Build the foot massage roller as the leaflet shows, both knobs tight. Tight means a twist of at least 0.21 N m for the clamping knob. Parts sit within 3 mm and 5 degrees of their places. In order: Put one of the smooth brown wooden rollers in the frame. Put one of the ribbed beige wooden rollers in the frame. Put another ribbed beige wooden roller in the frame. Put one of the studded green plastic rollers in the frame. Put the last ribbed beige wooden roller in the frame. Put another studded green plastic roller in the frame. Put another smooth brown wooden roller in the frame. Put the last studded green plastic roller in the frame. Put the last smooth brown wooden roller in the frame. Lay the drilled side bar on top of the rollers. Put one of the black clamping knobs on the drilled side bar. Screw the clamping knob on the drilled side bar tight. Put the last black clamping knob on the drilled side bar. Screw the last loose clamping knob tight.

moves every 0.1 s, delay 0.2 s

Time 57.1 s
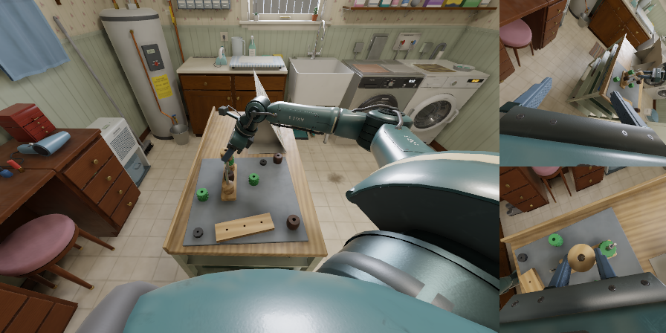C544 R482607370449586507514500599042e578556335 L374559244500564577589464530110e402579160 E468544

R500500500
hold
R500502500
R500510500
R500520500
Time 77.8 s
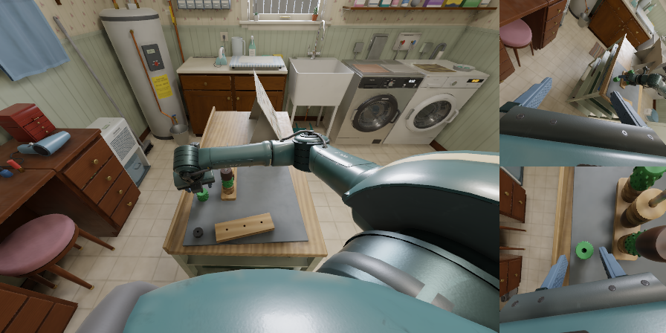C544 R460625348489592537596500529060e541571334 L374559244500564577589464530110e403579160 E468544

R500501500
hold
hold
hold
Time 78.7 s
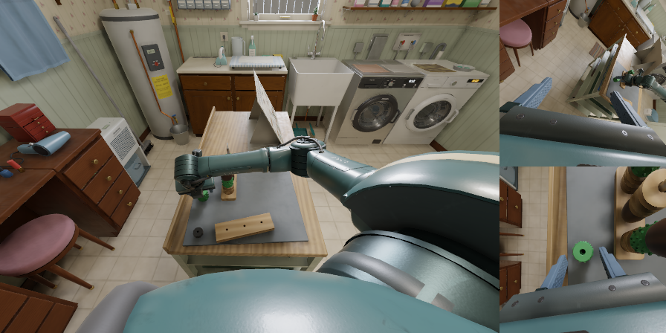C544 R460632349491592538597500525060e540575333 L374559244500564577589464530110e402579160 E468544

R499513503
R500507502
hold
hold
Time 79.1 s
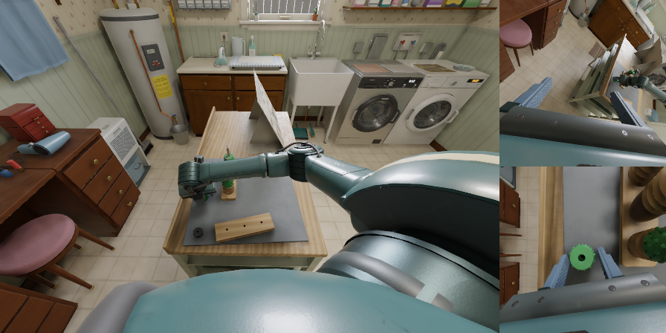C544 R459639350491592538597500525054e539576331 L374559244500564577589464530110e402579160 E468544

R500500500500500500482
hold
hold
hold
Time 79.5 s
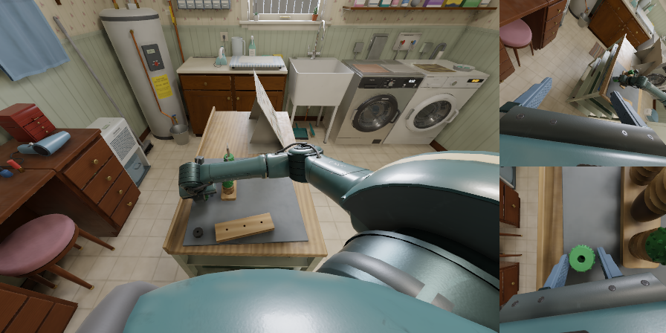C544 R459639350491592538597500525049e539577331 L374559244500564577589464530110e402579160 E468544

hold
hold
R500488499
R500475498
R500460498500499500500
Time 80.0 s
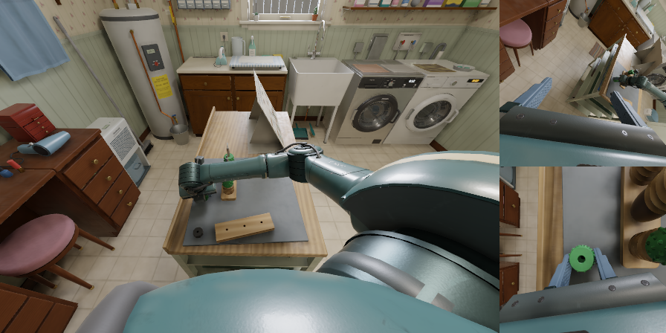C544 R459638350491592538597500525041e539576332 L374559244500564577589464530110e403579160 E468544

R501452498500497500500e504478511
R501448502500495500500e506474512
R504451509500494500500
R508461523500493500500
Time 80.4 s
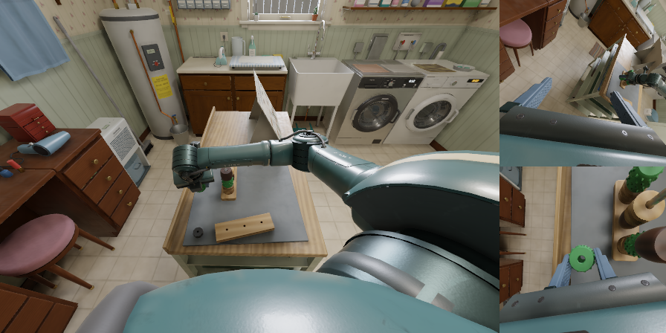C544 R460618350489592538596500529041e541567336 L374559244500564577589464530110e402579160 E468544

R515471534500493500500
R526477534500492500500
R536481525500491500500
R543483511500492500500
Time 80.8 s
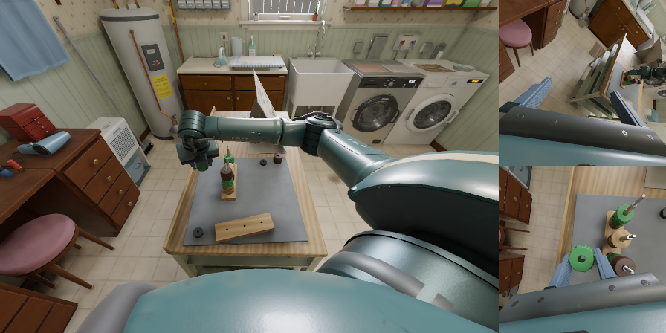C544 R466604362485592536592500539041e550560339 L374559244500564577589464530110e403579160 E468544

R545485499500494500500
R536489494500496500500
R523493494500498499500
R511497496500499499500
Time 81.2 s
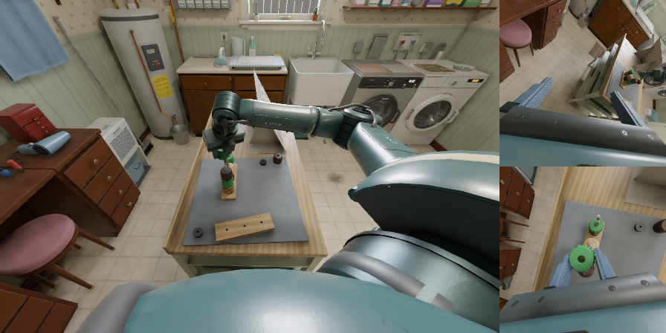C544 R484598364481592535588500548041e569556338 L374559244500564577589464530110e402579160 E468544

R504499498
hold
R501500500
hold
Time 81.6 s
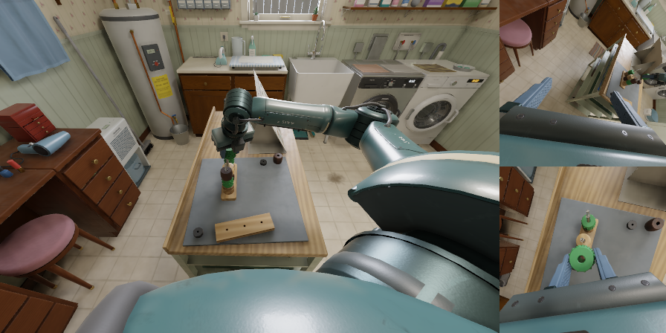C544 R487597363481592534587500549041e572555337 L374559244500564577589464530110e403579160 E468544

hold
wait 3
R494505509
R490510518
R489513520
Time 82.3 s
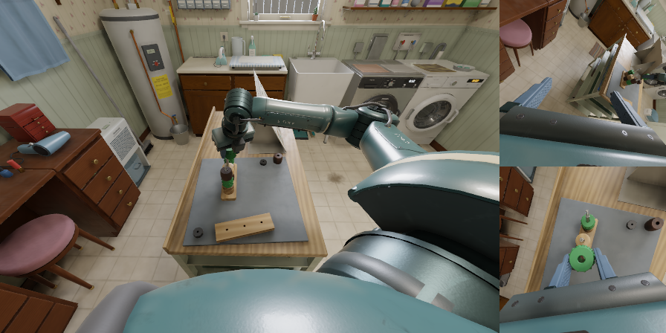C544 R487597363481592534587500549041e571555337 L374559244500564577589464530110e402579160 E468544

R492513516
R495514509
R499514503
R500512500
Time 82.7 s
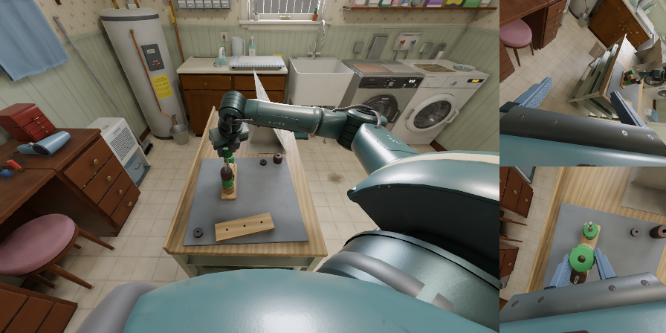C544 R483603371481592534587500549041e567558338 L374559244500564577589464530110e403579160 E468544

R500510500
R500505500
hold
hold
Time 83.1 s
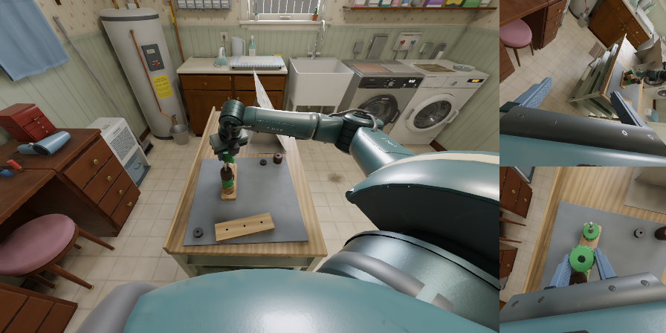C544 R482608371481592534587500549041e567559337 L374559244500564577589464530110e402579160 E468544

R500509500
R500518500
R500520500
R500516500
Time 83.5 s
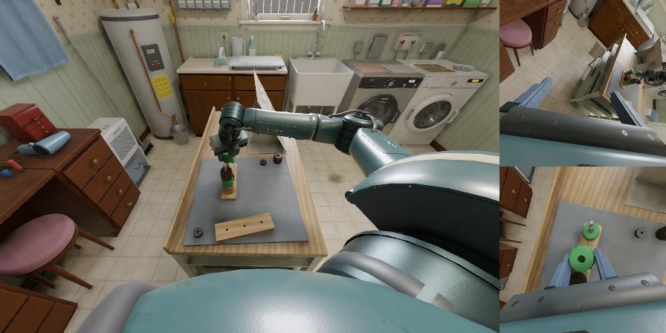C544 R483610371481592534587500549041e567561337 L374559244500564577589464530110e402579160 E468544

R500510500
R500504500500500500510
R500501500500500500509
hold
